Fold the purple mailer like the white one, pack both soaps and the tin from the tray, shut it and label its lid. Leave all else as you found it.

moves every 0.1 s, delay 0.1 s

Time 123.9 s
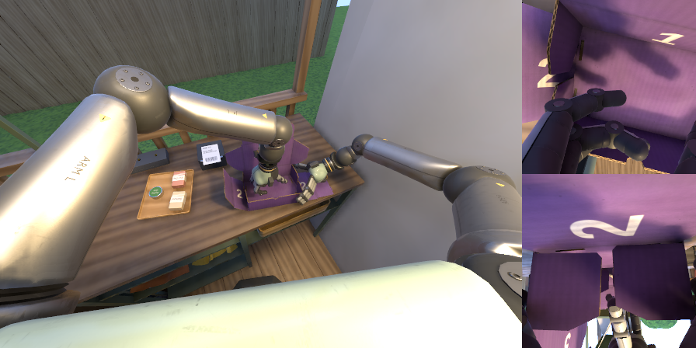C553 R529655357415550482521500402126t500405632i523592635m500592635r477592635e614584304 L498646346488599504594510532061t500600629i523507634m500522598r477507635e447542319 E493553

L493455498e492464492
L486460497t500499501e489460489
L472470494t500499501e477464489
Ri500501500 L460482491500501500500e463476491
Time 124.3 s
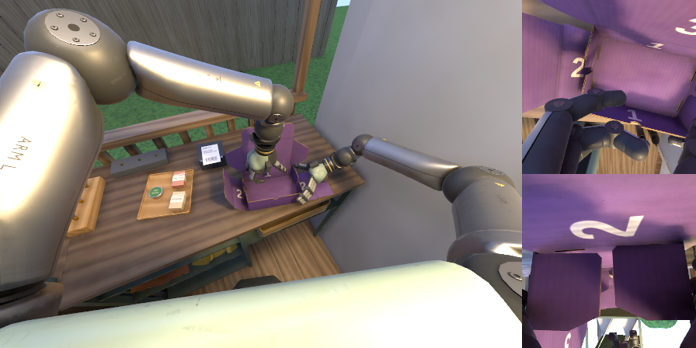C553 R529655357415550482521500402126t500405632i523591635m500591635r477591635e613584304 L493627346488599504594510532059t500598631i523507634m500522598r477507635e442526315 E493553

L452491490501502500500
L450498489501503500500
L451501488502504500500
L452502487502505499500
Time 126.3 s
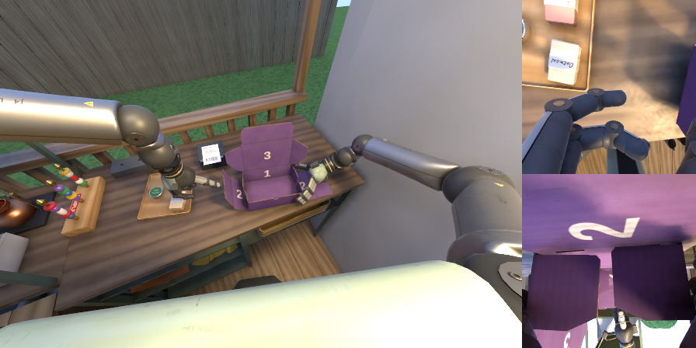C553 R529655357415550482521500402126t500405632i523592635m500591635r477591635e614584304 L436632333497599513598500518059t500598630i523507634m500522598r477507635e381526293 E493553

L515484494499497506500
L506498493500498502500
L491519495501500495500
L487535497502501490500
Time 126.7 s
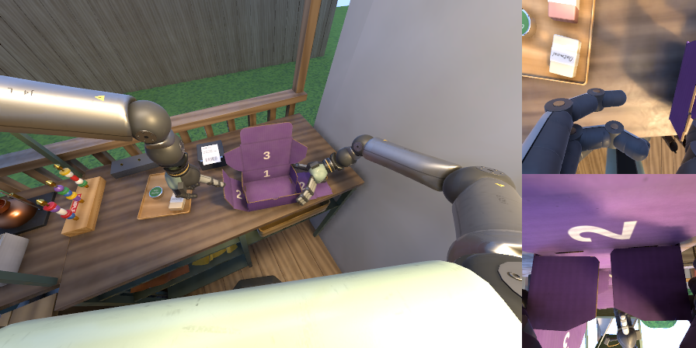C553 R529655357415550482521500402126t500405632i523592635m500591635r477591635e613584304 L439630331493599513598504521059t500599630i523507634m500522598r477507635e386523296 E493553

Rr500499501 L491542499503501488500e467541484
L501539501503501489500e475540488
L509534503502501491500t500497503e489529496
L517521504502501493500t500494506e500514503
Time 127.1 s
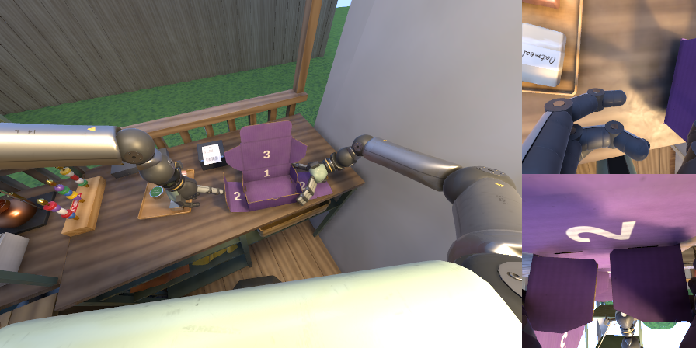C553 R530655357415550482521500402126t500405632i523592635m500591635r477591635e615584304 L439646332510598516597487519061t500600629i523507634m500522598r477507635e375539290 E493553

L523510505501501495500t500490508
L526502506502501497500t500489509
L527500506504501497500
L528499507506501496500t500497502
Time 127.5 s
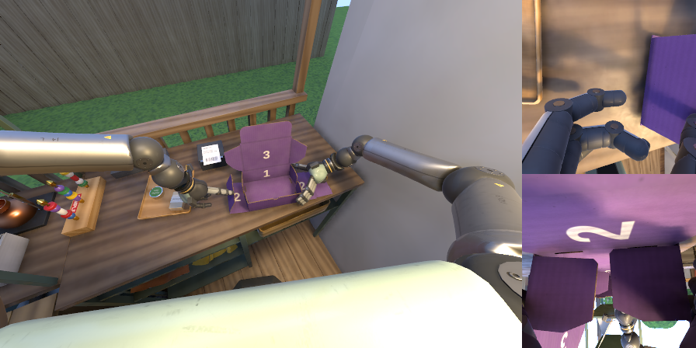C553 R529655357415550482521500402126t500405632i523592635m500591635r477591636e614584304 L448649334518597519596479517054t500593635i523507634m500522598r477507635e376544293 E493553

L526501507506500496500t500507495
L523504506505501495500t500515487
L519507505504502494500t500516486
L517508504504502493500
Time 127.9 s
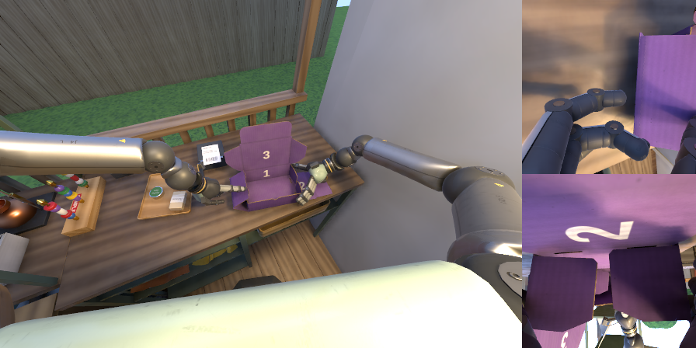C553 R529655357415550482521500402126t500405632i523592635m500591635r477591636e614584304 L460650338526593526595470513060t500599630i523507634m500522598r477507635e379547297 E493553

R499500499 L517508505504502493500
L517508505503501493500
L516507504503501494500t500496504
L510504502502501496500t500488512
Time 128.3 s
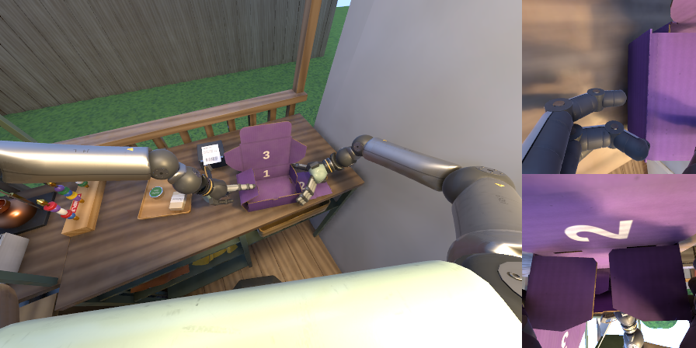C553 R529655357415550482521500402126t500405632i523592635m500591635r477590636e614584304 L468653340536589529591460510068t500608622i523507634m500522598r477507635e379553297 E493553

L503502501t500482516
Lt500482515
Lt500480514
Lt500486509
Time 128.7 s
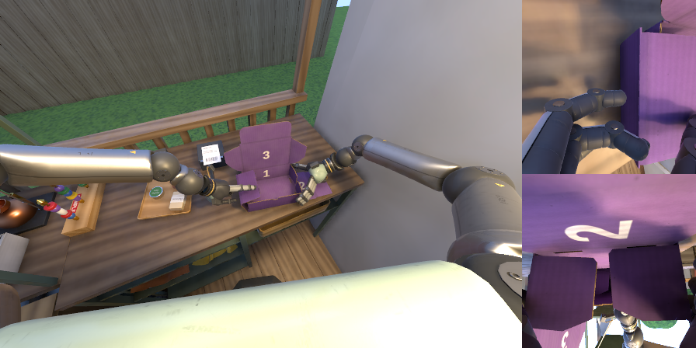C553 R529655357415550482521500402126t500405632i523592635m500591635r477590636e614584304 L470653341538587530590458508054t500593635i523507634m500522598r477507635e379556297 E493553

Lt500498502
Lt500511491
Lt500517486i500495506r500494506
Lt500515487i500492507r500491507
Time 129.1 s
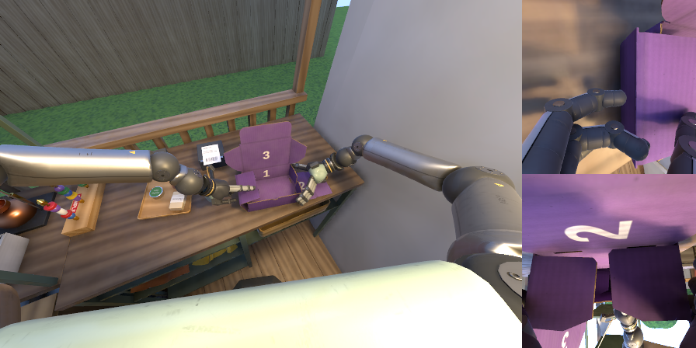C553 R529655357415550482521500402126t500405632i523592635m500591635r477590636e614584304 L469653341538587530590457509054t500593635i523507634m500522598r477507635e379556297 E493553

Lt500513488i500491506
Li500492505r500492505
Li500494505r500494505
Lt500496504i500495504r500495504
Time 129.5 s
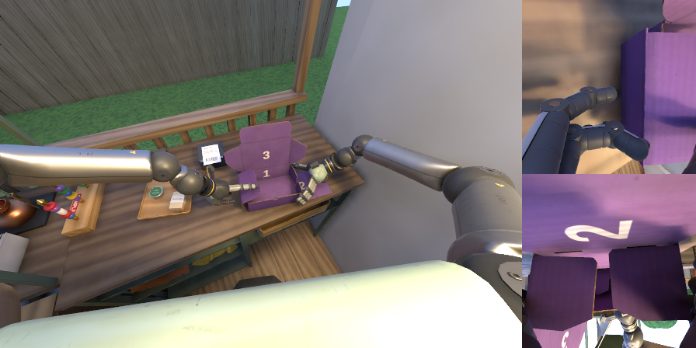C553 R529655357415550482521500402126t500405632i523592635m500591635r477590636e614584304 L469654341538587530590458509068t500607622i523497642m500522598r477497643e379556297 E493553

Lt500487512i500496504r500496503
Lt500482515i500497502
Lt500482515r500499501
Lt500484512
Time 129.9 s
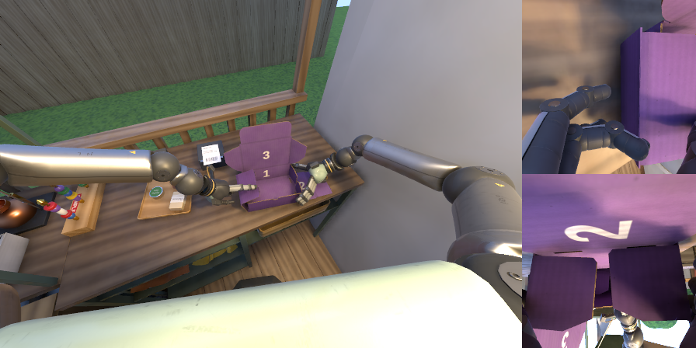C553 R529655357415550482521500402126t500405632i523592635m500591635r477590636e614584304 L469653341538587530590458509058t500597631i523493646m500522598r477492647e379556297 E493553

Lt500486510
Lt500492505
Lt500503498
L499502499t500513489
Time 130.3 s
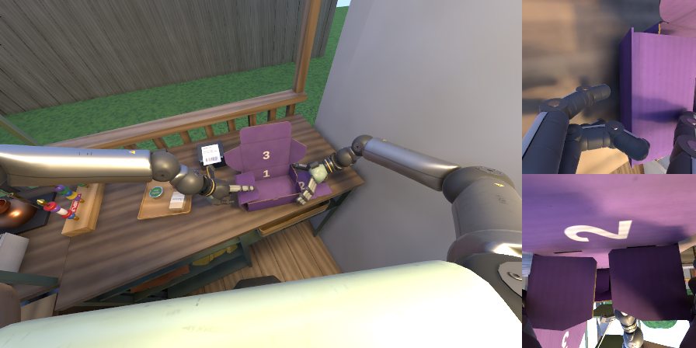C553 R529655357415550482521500402126t500405632i523592635m500591635r477590636e614584304 L470653341539587530590457508049t500588638i523492646m500522598r477492647e379556297 E493553

L507499498498499501500t500517486e510490509
L517495497495499501500t500516485
L522493497493499502500
L521493498493499503500
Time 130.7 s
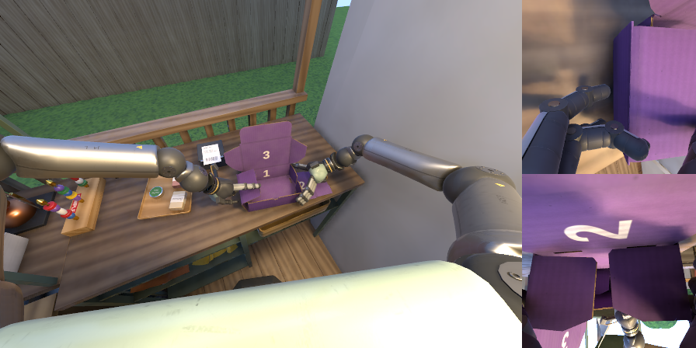C553 R529655357415550482521500402126t500405632i523592635m500591635r477590636e614584304 L474652340537589526590459511065t500604625i523492646m500522598r477492647e383553300 E493553

L518496499494498506500t500501499
L514498500495498510500t500493508i500501500
L508500500497499508500t500486513i500502500
Lt500484514i500503500r500501499
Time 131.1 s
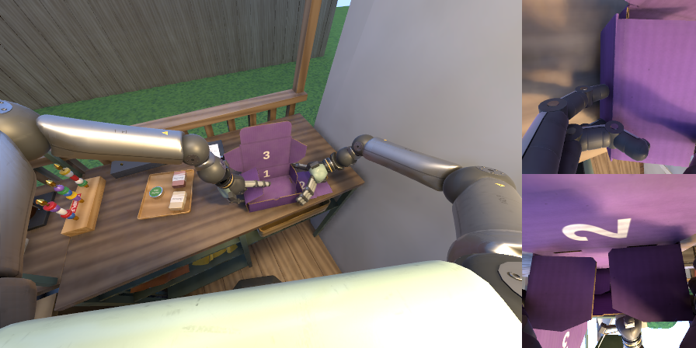C553 R529655357415550482521500402126t500405632i523592635m500591635r477590636e614584304 L481650340527594519594470517065t500604625i523491647m500522598r477491647e395549309 E493553

L500501499500500501500t500483513i500504499
Lt500482513i500505499r500503498
Lt500487509i500506498
Lt500495504i500507497r500504498
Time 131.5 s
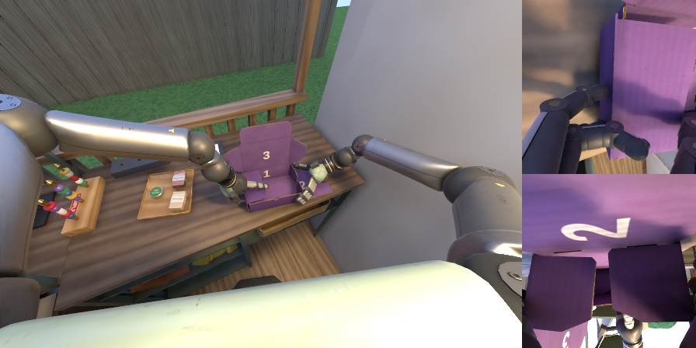C553 R529655357415550482521500402126t500405632i523592635m500591635r477590636e614584304 L481650340525595519594471517050t500589638i523491647m500522598r477492646e399548310 E493553

hold
hold
hold
Lt500516487i500496501r500498502
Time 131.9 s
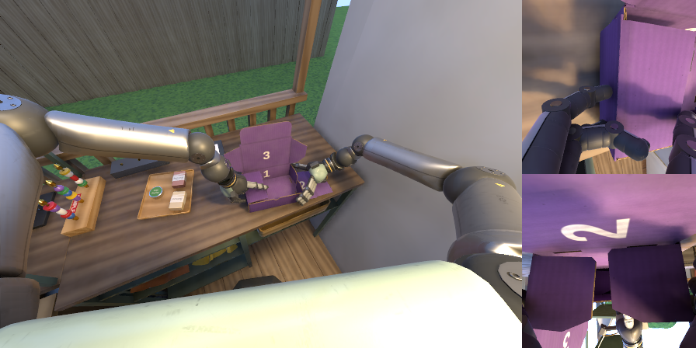C553 R529655357415550482521500402126t500405632i523592635m500591635r477590636e614584304 L481650340525595519594471517048t500587639i523495646m500522598r477494645e398548310 E493553

Li500493502
Lt500516486i500491502
Rt500499500r500501500 Lt500512488i500495501r500499500
Li500501500
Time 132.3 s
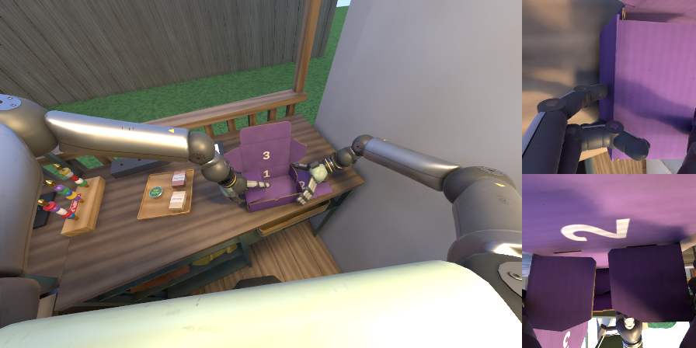C553 R529655357415550482521500402126t500405632i523592635m500591635r477590636e614584304 L481650340525595519594471517063t500602627i523488647m500522598r477492647e398548310 E493553

Lt500503497i500504499
Rt500501500r500499500 Lt500496504i500504499r500500499
Lt500493507i500503499r500501499
Lt500488511i500503499r500502499
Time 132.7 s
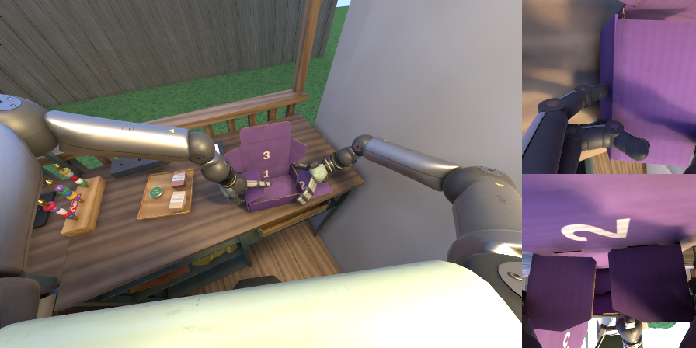C553 R529655357415550482521500402126t500404631i523592635m500591635r477591636e614584304 L481650340525595519594471517066t500606624i523490647m500522598r477491646e398548310 E493553

Lt500485513i500505499r500503500
Lt500484513i500507498r500504500
Lt500483512i500508498r500505500
Li500509497r500505499
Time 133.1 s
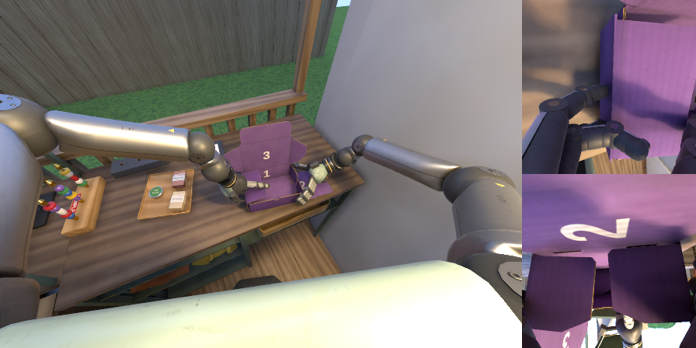C553 R529655357415550482521500402126t500405631i523592635m500591635r477591635e614584304 L481650340525595519594471517055t500594635i523491647m500522598r477492647e398548310 E493553

Lt500496503i500509496
Rt500501500 Lt500509493
hold
Lt500510492i500495502r500496501
